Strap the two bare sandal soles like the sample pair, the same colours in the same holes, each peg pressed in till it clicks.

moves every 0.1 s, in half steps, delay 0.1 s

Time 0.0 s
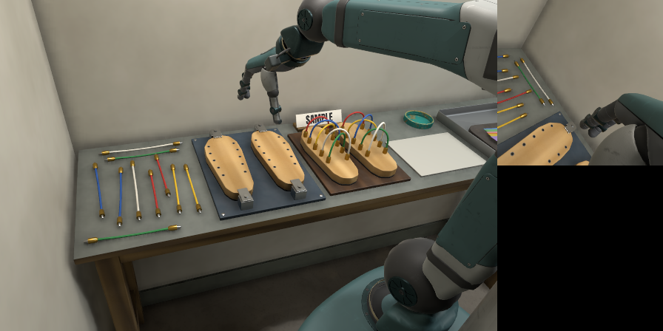C537 R510589419499600500441500581096t515488623i521606624m504606625e583532327

hold
R500496500
R500488500e500490500
R500478500e500476500
R500468500e500464500
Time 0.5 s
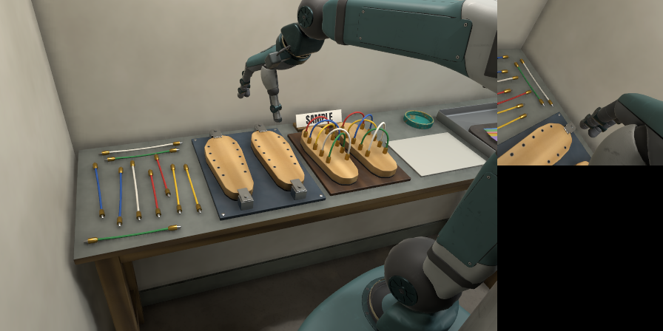C537 R510587419499600500441500581096t515488623i521606624m504606625e583531327

R500458500e500458500
R500448500e500456500
R500446500e500456500
R500452500e500456500
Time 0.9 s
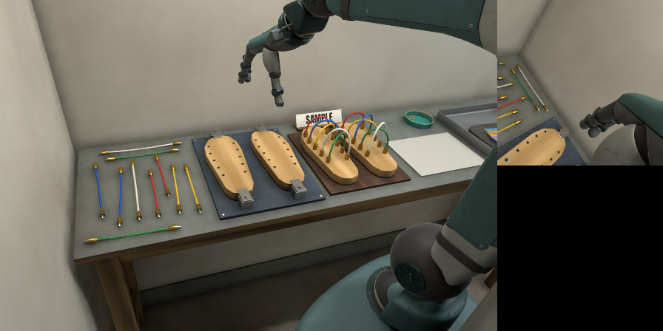C537 R510578419499600500441500581096t515488623i521606624m504606625e583523326

R500456500e500456500
R500458500e500456500
R500456500e500456500
R500456500e500456500
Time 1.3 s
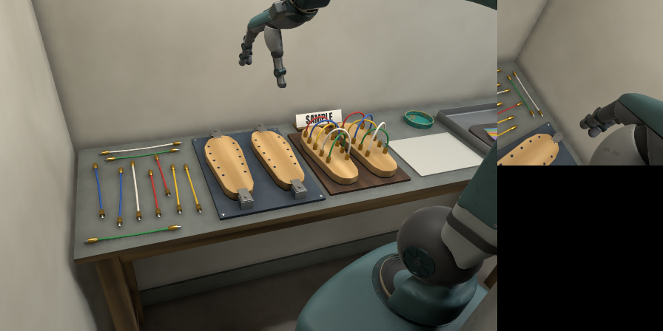C537 R510568419499600500441500581096t515488623i521606624m504606625e583514326

R500458500e500456500
R502458501e500456500
R502456501e500456500
R500456500e500456500
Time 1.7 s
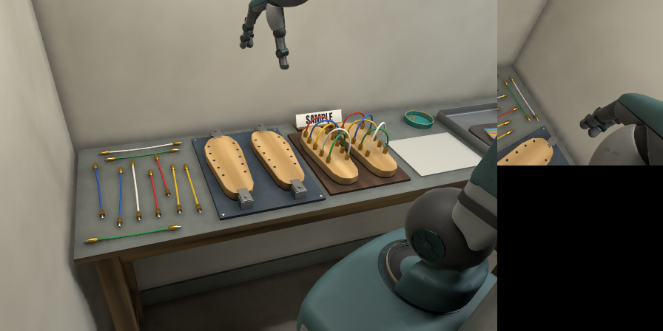C537 R511559419499600500441500581096t515488623i521606624m504606625e583505327

R500456500e500456500
R500458500e500456500
R500458500e500456500
R500456500e500456500
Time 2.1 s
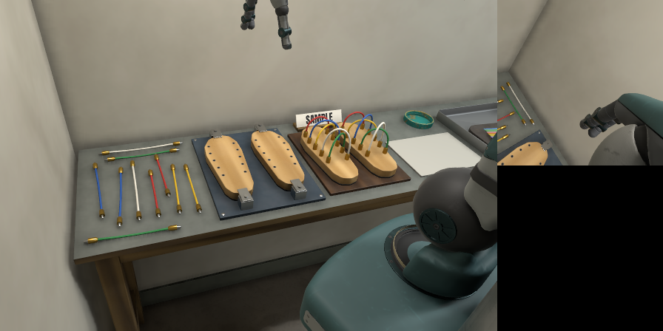C537 R511550419499600500441500581096t515488623i521606624m504606625e583496326

R500456500e500456500
R500458500e500456500
R500462500e500456500
R500468500e500456500
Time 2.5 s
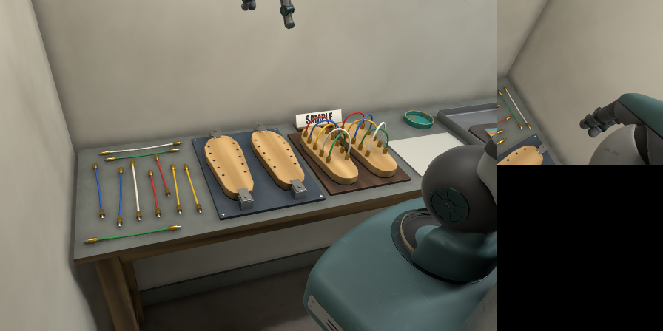C537 R510541419499600500441500581096t515488623i521606624m504606625e583487326

R500480500e500470500
hold
R500498500
hold
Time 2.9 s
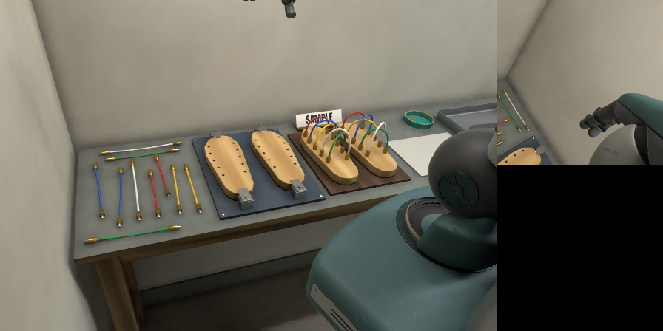C537 R510538419499600499441500581096t515488623i521606624m504606625e583480327

hold
hold
B499500497
B496500488
B492500473
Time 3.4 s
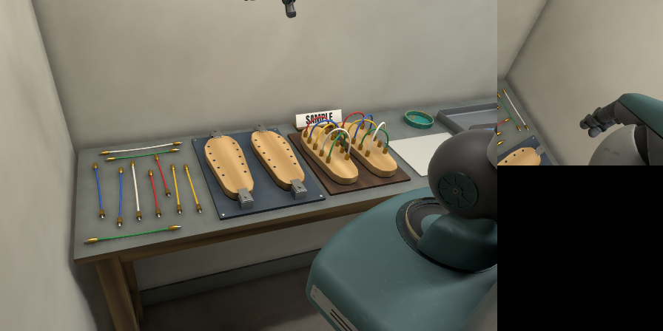C537 R511538419499600499442500581096t515488623i521606624m504606625e583481326

R502498501 B488500458
B485501446
R502500501 B482501437
B480501429
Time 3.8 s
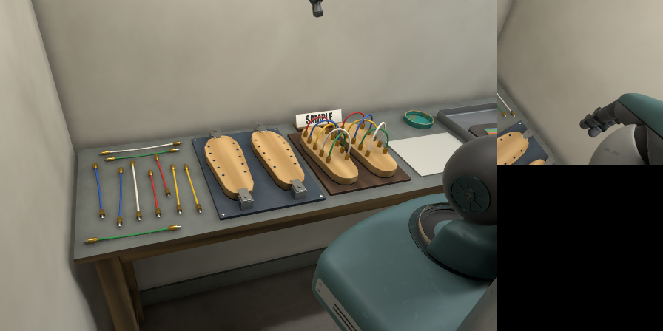C537 R526538423499600500453500588096t515488623i521606624m504606625e586481323

R503498499 B478502424
B477502421
B477502422
B478502426
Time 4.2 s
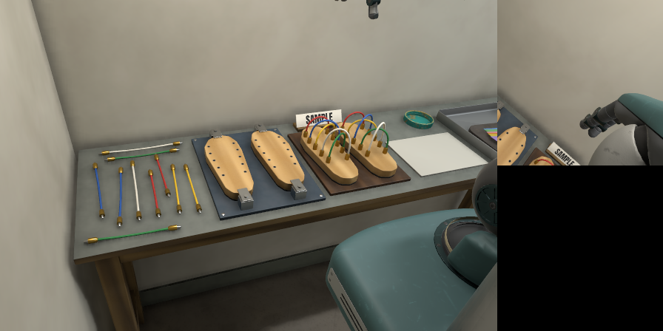C537 R554537425499600500473500596096t515488623i521606624m504606625e590481315

B480501431
B483501441
B486501451
R499500502 B489501463
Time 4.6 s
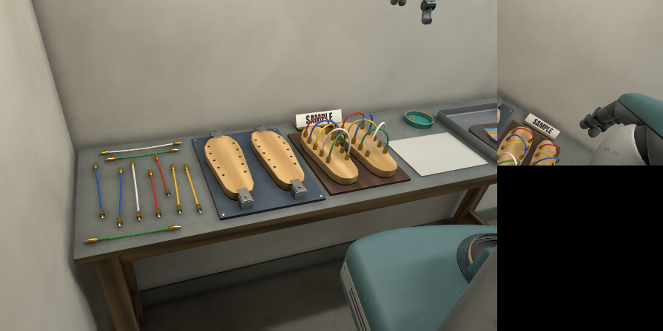C537 R577537422499600500492500600096t515488623i521606624m504606625e592481307

B493501477
B499500489
R499500502 B509500487
B522500473
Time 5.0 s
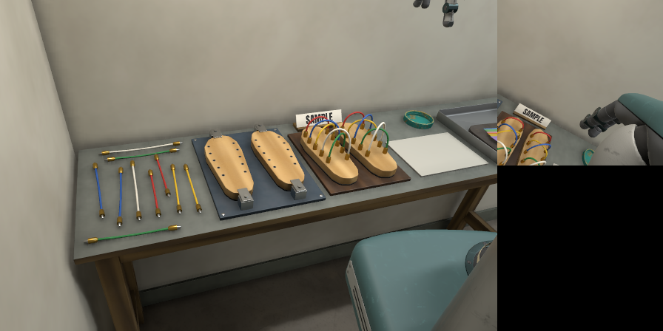C537 R585537421499600500498500600096t515488623i521606624m504606625e592481304

B536499453
B546498438
R502502505 B550497432
B549497434
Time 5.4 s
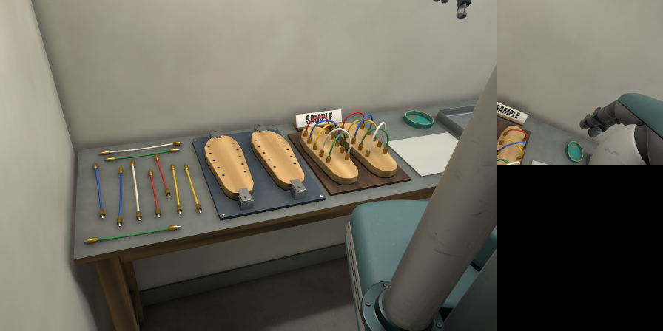C537 R601537436499600500511500599096t515488623i521606624m504606625e593481316

B543498443
B533499457
B519499475
hold
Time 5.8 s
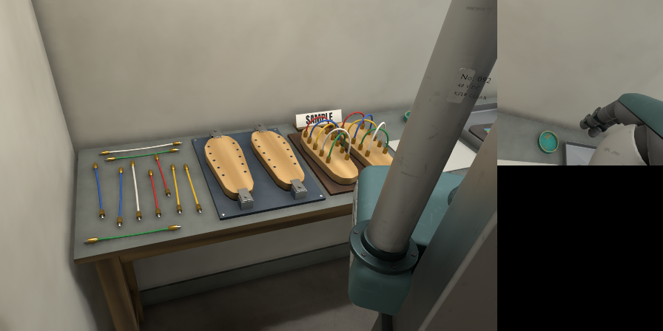C537 R622538451499600500526500597096t515488623i521606624m504606625e596481334

R497498492
hold
hold
hold
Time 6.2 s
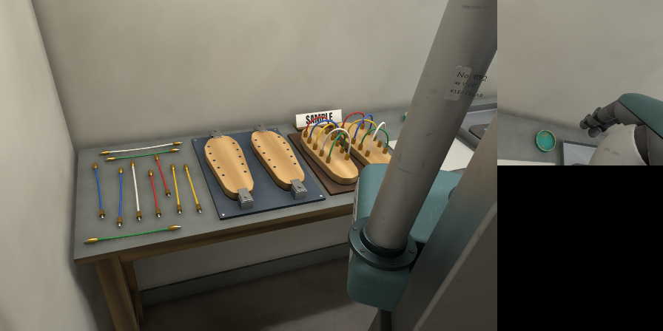C537 R622537450499600500526500596096t515488623i521606624m504606625e597481335

hold
hold
R472526513499496504500
R443552525500492506500
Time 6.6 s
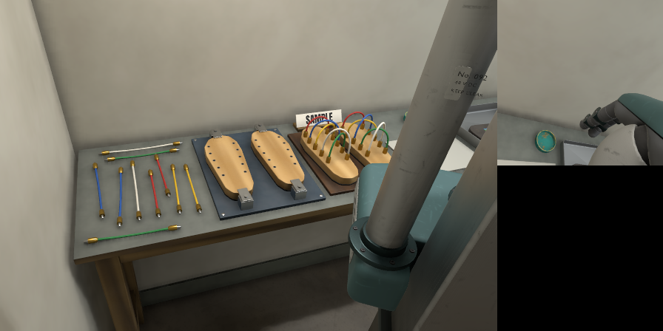C537 R622538450499600500526500597096t515488623i521606624m504606625e597481335

R426566531499488508500
R422564530497488507500
R420564523497490507500
R418564518499490508500
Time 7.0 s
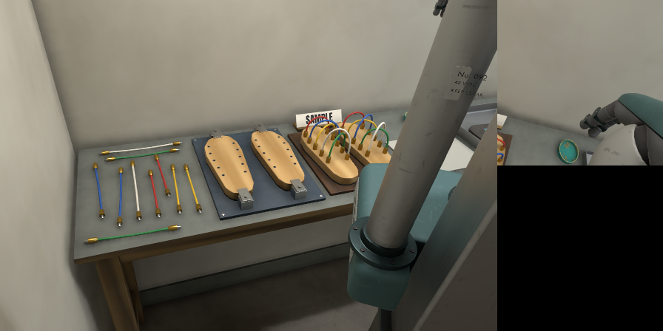C537 R608551456494600498518503598096t515488623i521606624m504606625e599480341

R416564513499490508500
R415562508497490507500
R415564504497490507500
R415564497497490507500
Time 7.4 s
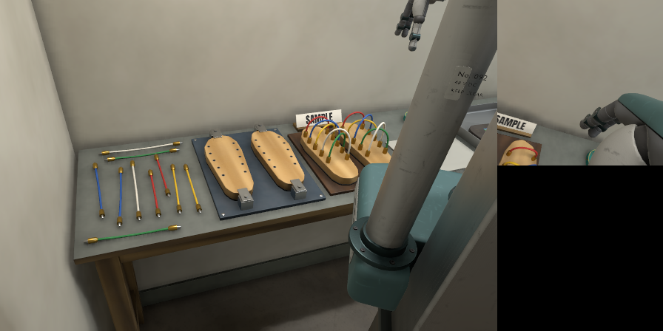C537 R591564459489599496511505599096t515488623i521606624m504606625e600480348

R416562491497490507500
R416562485495490507500
R417562481495490507500
R419562475495490507500
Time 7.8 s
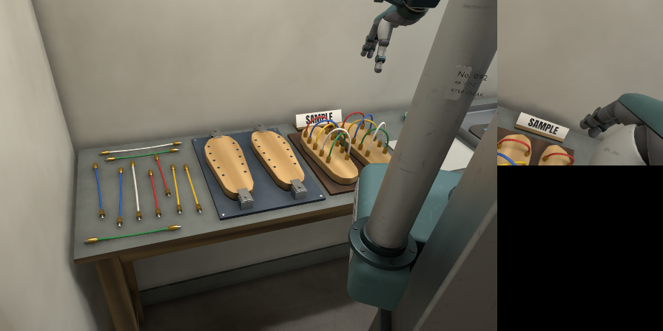C537 R575577457485599492504509600096t515488623i521606624m504606625e599480356

R420562469497490507500
R422562464496490505500
R423560460496490505500
R425560456495490507500
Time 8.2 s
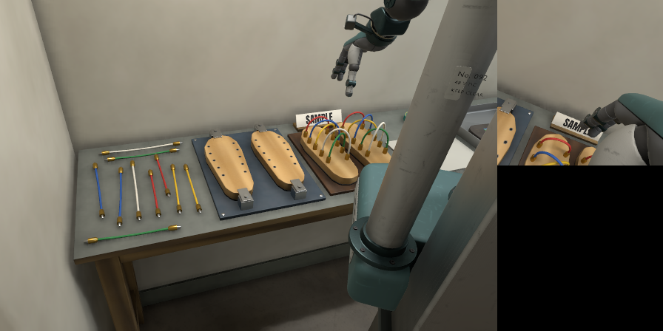C537 R559590451482598488496512599096t515488623i521606624m504606625e596481362

R429558451496490505500
R433558446494490504500
R435558441494490504500
R438554444494490504500
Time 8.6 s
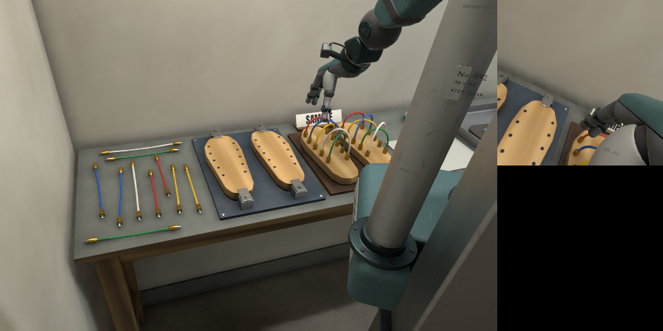C537 R545603440480596483488515598096t515488623i521606624m504606625e590482368

R459534463
hold
hold
R499498497500500500500
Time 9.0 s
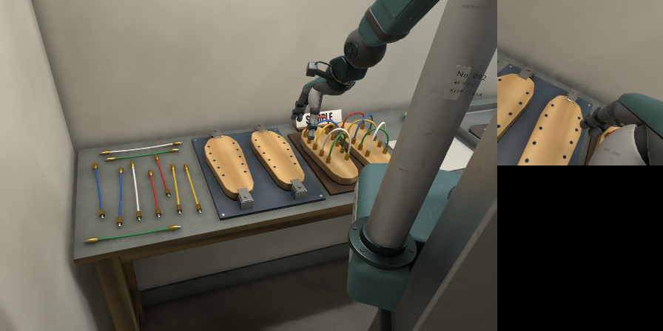C537 R538608434479596480484517597096t515488623i521606624m504606625e586484372

hold
hold
R491496512498488493500
R481492523497478486500
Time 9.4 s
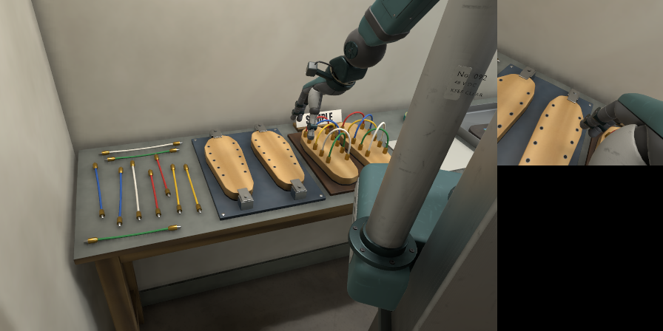C537 R538608434479596480484517597096t515488623i521606624m504606625e586484372

R474492529496472481500
R474492529496470481500
R475492527496470483500
R475492527496472483500
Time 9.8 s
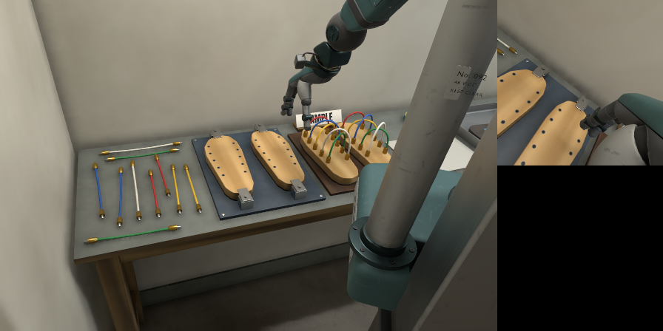C537 R534607440497597475467523591096t515488623i521606624m504606625e582486376

R475492527496472483500
R475492527495470485500
R475492527495470485500
R475492527495470485500
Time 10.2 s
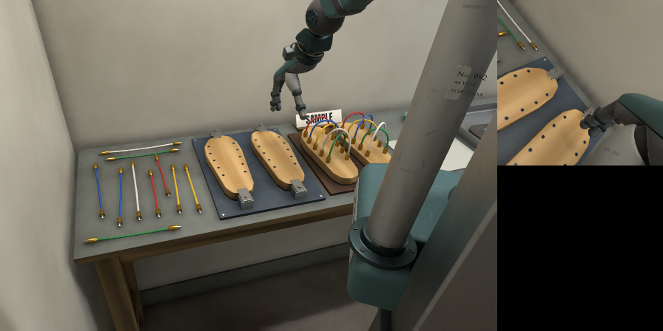C537 R529605445514595472451531582096t515488623i521606624m504606625e578489381

R475494527494470487500
R478494524496472488500
R485496516498482493500
hold
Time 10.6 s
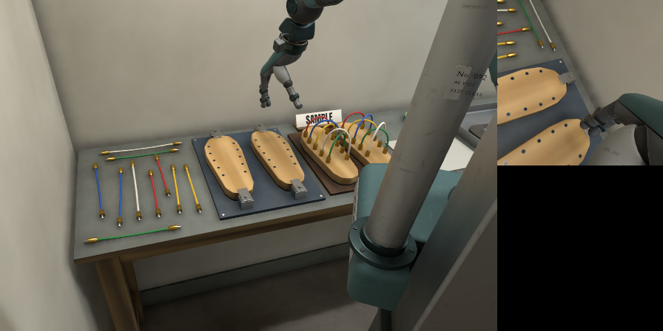C537 R525603451528592473439539569096t515488623i521606624m504606625e573494387

hold
R501498498500500500500
hold
R500500500
R501502498502500501500
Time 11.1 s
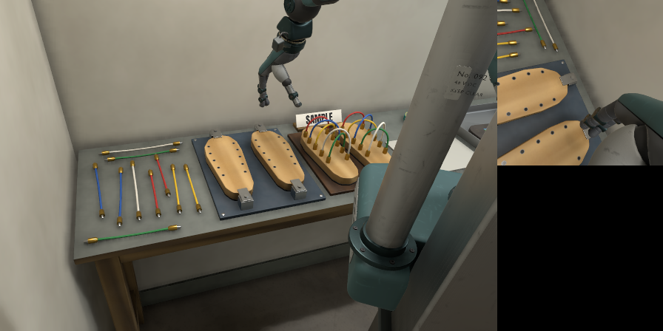C537 R525603451529592473438539568096t515488623i521606624m504606625e572494388

R492512493510492506500
R482522485520482510500
R477526481527478513500
R477528481529478513500
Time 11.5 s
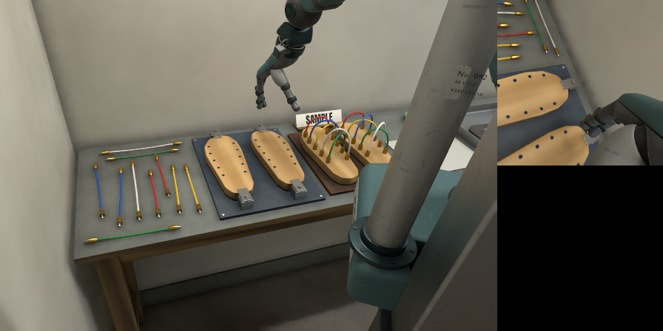C537 R523606450527594481433532567096t515488623i521606624m504606625e572493386

R478528479529478513500
R476530478527478513500
R476530478527478513500
R477530481529478513500
